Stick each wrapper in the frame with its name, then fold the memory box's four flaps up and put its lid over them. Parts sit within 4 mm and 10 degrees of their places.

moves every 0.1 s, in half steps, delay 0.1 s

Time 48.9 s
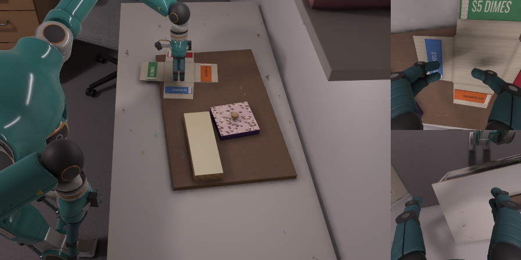C549 R448714365499600501511499599126t500425646i512574647m488574647e385672329 L497768552501599486501514599054t500536634i512465635m488465635e432692590

L501500588488500500500
L502500587488502500500
L503502589487502499500
L502504590486500500500
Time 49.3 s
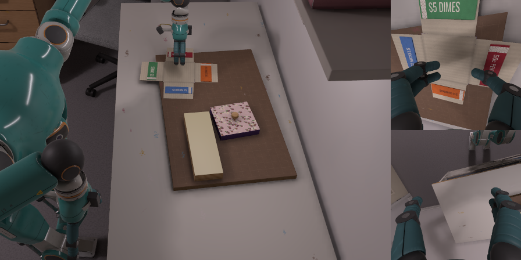C549 R448714365499600501511499599126t500425646i512574647m488574647e385672329 L497767571500597476501524597055t500536635i512465635m488465635e426690592

L501506585488500500500
L501508571490500499500
L503510555493500500500
L501510538496500501500
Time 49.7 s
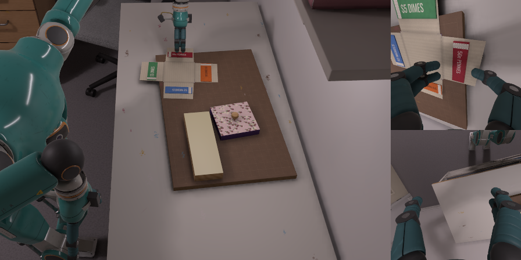C549 R448714365499600501511499599126t500425646i512574647m488574647e385672329 L497769588500595467501533595055t500536635i512465635m488465635e427692592

L500510522497500499500
L499508510
hold
hold
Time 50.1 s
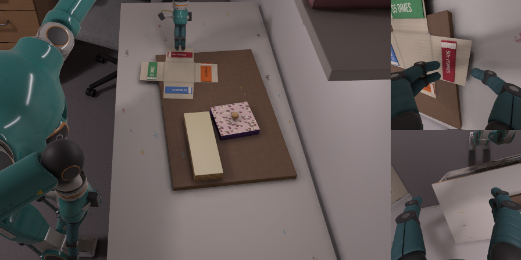C549 R448714365499600501511499599126t500425646i512574647m488574647e385672329 L497771593500594466501534594055t500536635i512465635m488465635e429694592

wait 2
L502504499501502502500
L502510499
L502512499
L500512500
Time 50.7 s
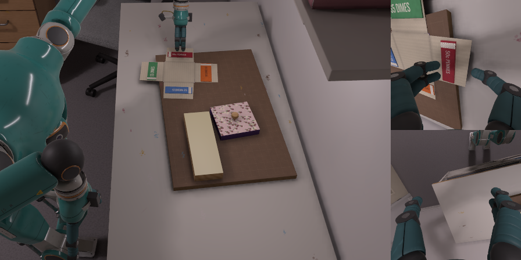C549 R448714365499600501511499599126t500425646i512574647m488574647e385672329 L498772592499594466502534594055t500536635i512465635m488465635e429694592

L500510500
L500510500
L500512500
L500510500
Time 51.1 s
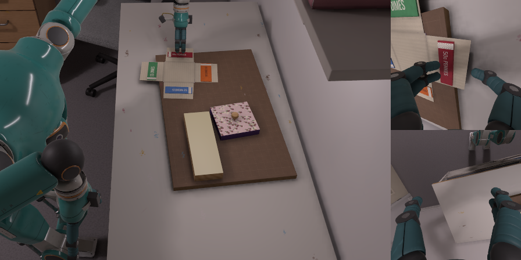C549 R448714365499600501511499599126t500425646i512574647m488574647e385672329 L498774592499594466502534594055t500536635i512465635m488465635e430695592

L500508500
L500508500
L500506500
L500506500
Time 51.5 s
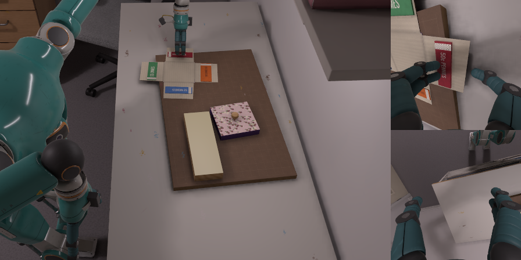C549 R448714365499600501511499599126t500425646i512574647m488574647e385672329 L498776592499594466502534594055t500536635i512465635m488465635e431695592

L500506500
L500500500
Lt500501500
hold
hold
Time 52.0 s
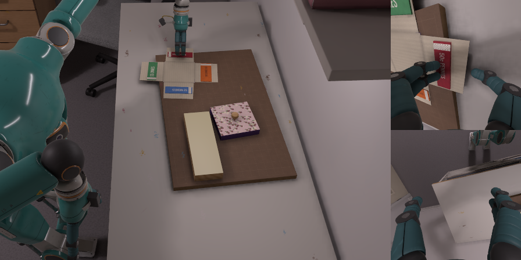C549 R448714365499600501511499599126t500425646i512574647m488574647e385672329 L498777593499594466502534594055t500537634i512465635m488465635e431696592

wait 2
L499500491
L498500482
L500500478
L500500478498500501500t500498497i500504495m500504495
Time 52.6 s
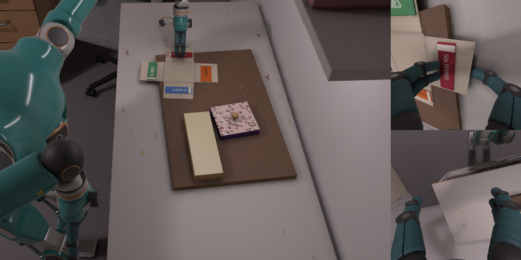C549 R448714365499600501511499599126t500425646i512574647m488574647e385672329 L497777590499594466502534594055t500537634i512465635m488465635e430695592

L500498488496500501500t500495495i500505495m500505495
L500496500493500500500
L500494507491500501500i500504499m500504499
L499492506491500501500i500505500m500505500
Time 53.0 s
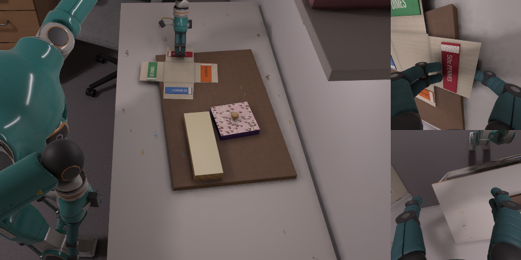C549 R448714365499600501511499599126t500425646i512574647m488574647e385672329 L497776588499593463502537593046t500532630i512469631m488469631e430695592

L501488504490500499500t500499500i500505500m500505500
L502488506492500498500t500498501i500505500m500505500
L501488504496500501500t500496500i500505500m500505500
L499490503t500493500i500505500m500505500
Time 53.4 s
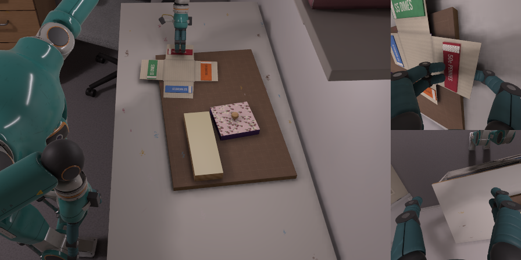C549 R448714365499600501511499599126t500425646i512574647m488574647e385672329 L497774589499590457501543590039t500531630i512475631m488475631e431696592

L499490503i500505500m500505500
L501490504i500505500m500505500
L502490503t500497500i500505500m500505500
L501490502t500497500i500505500m500505500
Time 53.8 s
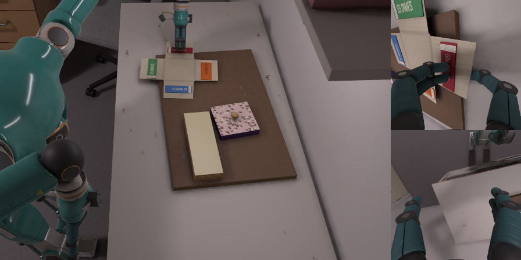C549 R448714365499600501511499599126t500425646i512574647m488574647e385672329 L497771590499590457501543590027t500525630i512481631m488480631e431696591

L499490503t500496500i500505500m500505500
L499490503t500495500i500505500m500505500
L498490501t500495500i500505500m500505500
L499490498t500501500i500500499m500505500
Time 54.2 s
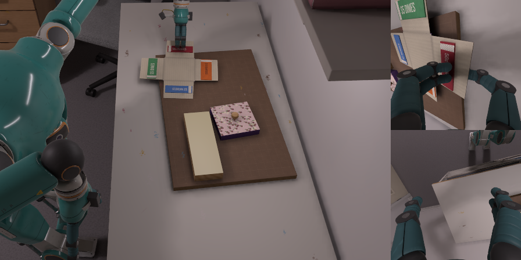C549 R448714365499600501511499599126t500425646i512574647m488574647e385672329 L498769590499590457501543590018t500521630i512486631m488486631e431695591

L501490497t500502499i500499500m500505500
L501488497t500498498i500501499m500501499
L499486496t500494497i500504499m500501498
L499486491503500501500t500490496i500506498m500502498
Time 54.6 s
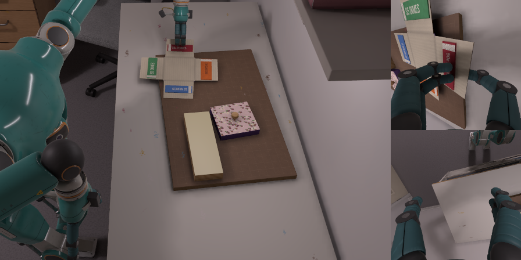C549 R448714365499600501511500599126t500425646i512574647m488574647e385672329 L497767590499590457501543590016t500521630i512487630m488489631e430694592

L498482482520500501500t500491496i500506497m500505497
L498476475540500500500t500494498
L500476471551500497500t500495499i500505499m500507498
L500482471554500498500i500505499
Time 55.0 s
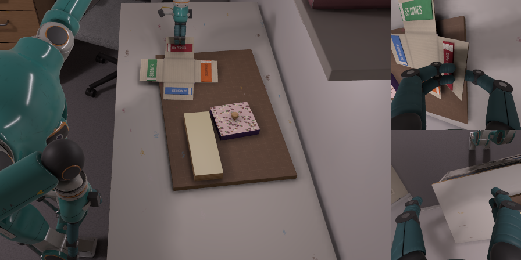C549 R448714365499600501511500599126t500425646i512574647m488574647e385672329 L497762586499597476501524597006t500515628i512491628m488491629e426691592

L500490471552500499500t500495498
L500494471548500500500t500494498i500505499m500504500
L500500471538500499500t500493497
L500508474526500500500i500505498m500504499
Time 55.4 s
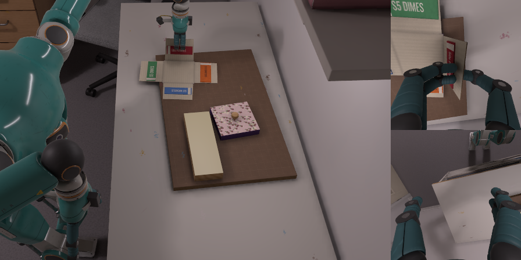C549 R448714365499600501511500599126t500425646i512574647m488574647e385672329 L497760580500599512502488599002t500513628i512494629m488494629e425689592

L500512481514500500500t500494497i500506498m500505498
L501512490507498500500t500495498m500505498
L499510496
L500510500
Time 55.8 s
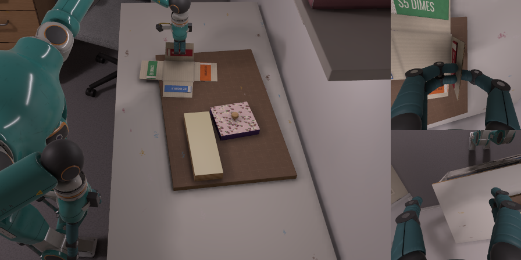C549 R448714364499600501511499599126t500425646i512574647m488574647e385672329 L497761577501597523501477597000t500511628i512496628m488495629e428690591

Li500505498
hold
L500510500504500502500
L500512493523502502500
L498514482542502501500
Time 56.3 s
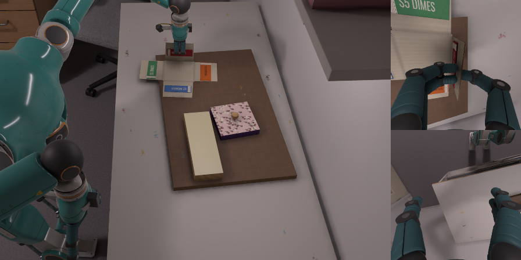C549 R448714364499600501511499599126t500425646i512574647m488574647e385672329 L497761577500597524501476597000t500512628i512496628m488495629e429691591

L498518475540502500500
L498522472532500501500e548522482
L500526474517500501500
L498528475
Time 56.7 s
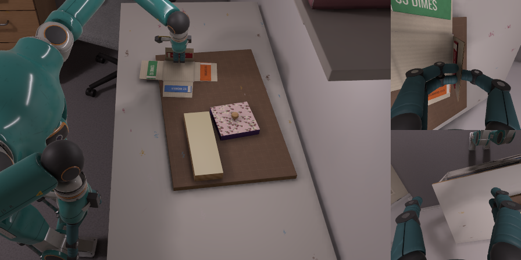C549 R448715364499600501511499599126t500425646i512574647m488574647e385672329 L497763571502587549502451587000t500512628i512496628m488496629e439695588

L497528478496500501500t500495499i500505498
L498530479488500503500
L499530484481500503500
L498530489478500503500i500508494m500506497
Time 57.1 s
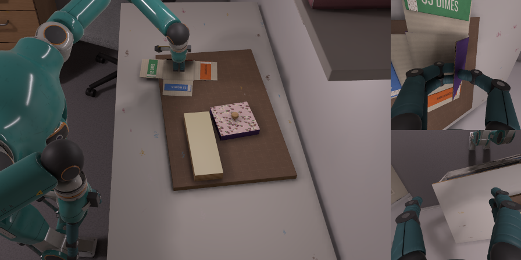C549 R448714364499600501511499599126t500425646i512574647m488574647e385672329 L497768566502588548503452588000t500512628i512495630m488494630e442698586

L498528494477500501500
L498528494477500501500
L498522497479500502500t500495500i500512491m500510494
L499516498484500501500
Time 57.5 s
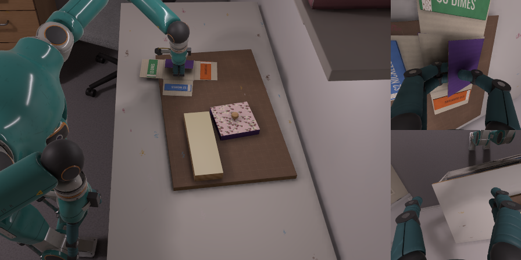C549 R448714364499600501511499599126t500425646i512574647m488574647e385672329 L497773563501594535503465594004t500512627i512491633m488491633e440697588

L499512498487500502500
L499510498t500493499i500511494m500511493
hold
hold
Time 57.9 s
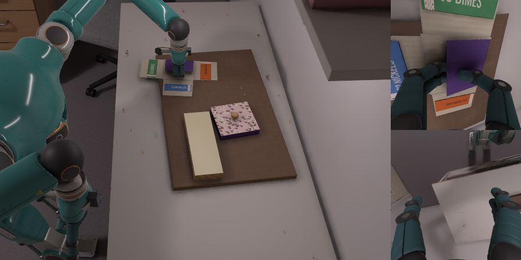C549 R448714365499600501511499599126t500425646i512574647m488574647e385672329 L497774563501596528503472596005t500512626i512490633m488490634e438697589

L498498501501502502500
L499488506507502500500
L499476510510502501500
L499468517507502500500
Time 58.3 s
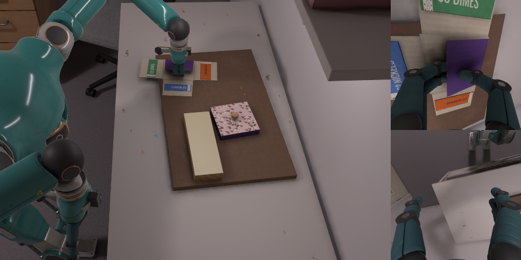C549 R448714365499600501511499599126t500425646i512574647m488574647e385672329 L497773563501595530504469595004t500512627i512491634m488491634e438697588

L500464526500500500500
L500464533491500501500t500493497i500507495m500507495
L502470539479500504500
L501476542469500504500
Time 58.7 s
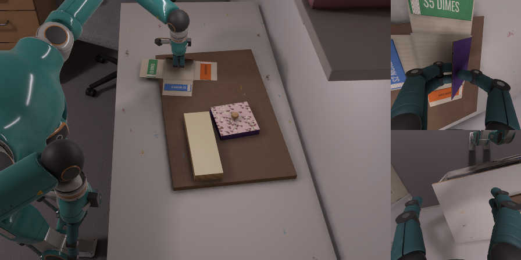C549 R448714364499600501511499599126t500425646i512574647m488574647e385672329 L497765568502595532505468595000t500511628i512495631m488495631e435694589

L501482542456500503500t500493496i500504498m500504498
L502488539449500503500
L503492534453500502500t500493495i500504499m500504499
L504496528464502500500
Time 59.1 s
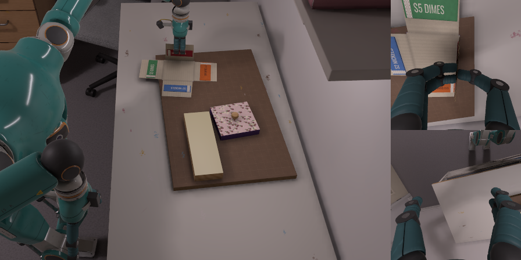C549 R448714365499600501511499599126t500425646i512574647m488574647e385672329 L497761576499600502505499600000t500510628i512495630m488495630e426690592

L507494517480508499500
L512490507493516500500t500492495m500504499
L523492499500528500500
L534498497502542499500
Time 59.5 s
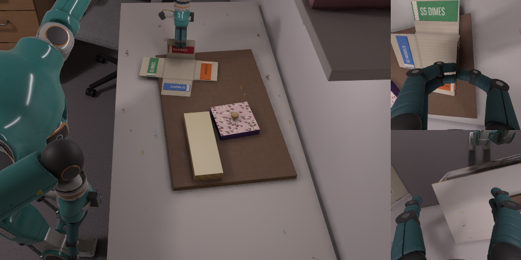C549 R448714365499600501511499599126t500425646i512574647m488574647e385672329 L499759580498599484511516598000t500509628i512495631m488495631e426690592

L542500494500556500500
L546500489501566502500t500492494m500504499
L547502484502572499500e564522474
L543502479502574499500e558516471
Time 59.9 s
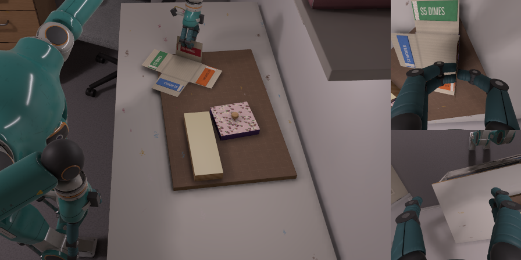C549 R448714365499600501511500599126t500425646i512574647m488574647e385672329 L507759579492599486548516586000t500509628i512495631m488495631e437696589

L537500473502576499500e551514471
L531500470500576500500
L524500467500574500500t500492493i500504499
L517500467502570499500
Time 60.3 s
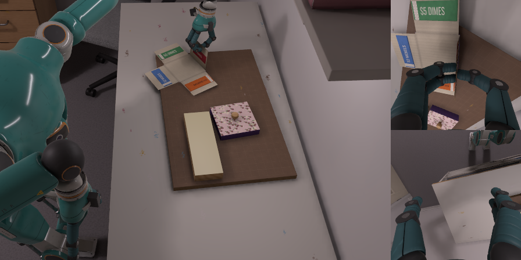C549 R448715365499600501511500599126t500425646i512574647m488574647e385672329 L516759573486599492587516546000t500509628i512495631m488495631e449699582

L510500472502560499500
L505500475500548500500
L502502482500534500500i500504499m500503499
L501504490500522500500
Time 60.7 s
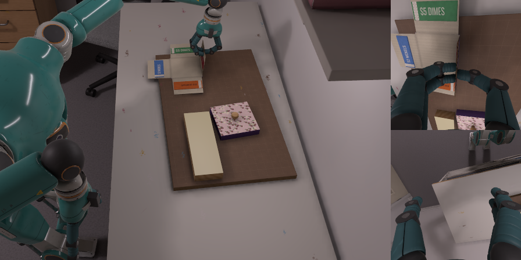C549 R448714365499600501511500599126t500425646i512574647m488574647e385672329 L518759567484599500599516503000t500509628i512495631m488495631e454700579

L499504496
L499504498t500494495i500503499m500502500
L500502500500500500500t500498499i500501500m500501500
L500502500t500501500i500499500m500499500
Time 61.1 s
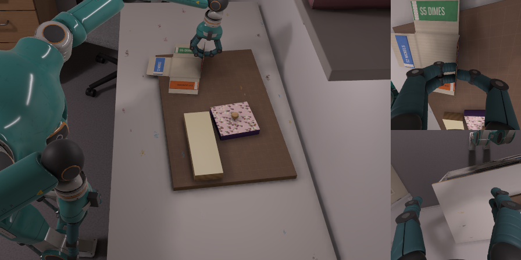C549 R448714365499600501511500599126t500425646i512574647m488574647e385672329 L518760566484599502598516493000t500509627i512495632m488495632e454701579

Lt500502500i500498499m500498499
Lt500504499i500497499m500497499
Lt500504500i500495500m500496500
Lt500506501i500492500m500492500
